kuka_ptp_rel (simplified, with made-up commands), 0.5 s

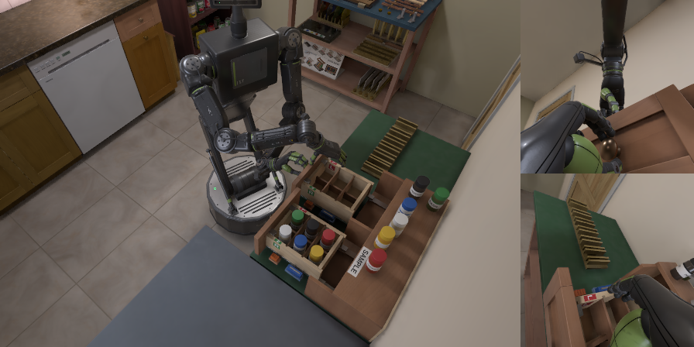R joints 65 4 -56 73 61 -74 -12, 533 98 161, 0 -1 -100, 39 92 -1, 96, tips 15 -12 122, 21 106 124, 4 106 125, -13 107 122, -28 104 102. L joints 25 -3 -75 56 -97 -109 120, 478 38 87, 91 42 0, 9 -20 -98, 31, tips 15 -23 124, 23 -69 126, 7 -70 125, -10 -40 66, -21 -39 60. Torso joints 457. Base. Camera 1153 -557 1213, -53 30 -79, 50 86 -1

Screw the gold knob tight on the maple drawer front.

R: GRIP(88.1)
L: PTP_REL {A1 -0.82, A2 7.41, A3 -2.35, A4 9.63, A5 -3.05, A6 9.19, A7 -18.56}
L: GRIP(9.5)
L: SET_thumb({thumb_x 0.2, thumb_y -7.7, thumb_z -1.8})
L: SET_index({index_x 0.0, index_y 5.5, index_z -0.9})
L: SET_middle({middle_x 0.0, middle_y 3.7, middle_z 0.0})
L: SET_little({little_x -0.2, little_y 0.0, little_z -1.0})
